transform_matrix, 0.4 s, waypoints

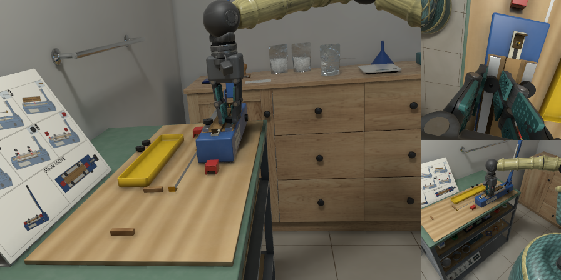R 751 -105 104, 0 0 -100, 99 14 0, 21. Base. Camera 331 887 353, 42 -87 -28, -91 -41 -10
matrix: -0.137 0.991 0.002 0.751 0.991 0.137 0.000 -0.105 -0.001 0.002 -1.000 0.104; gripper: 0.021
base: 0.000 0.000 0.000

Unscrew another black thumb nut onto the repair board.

matrix: -0.828 0.560 0.002 0.751 0.560 0.828 0.002 -0.104 -0.001 0.002 -1.000 0.103; gripper: 0.013
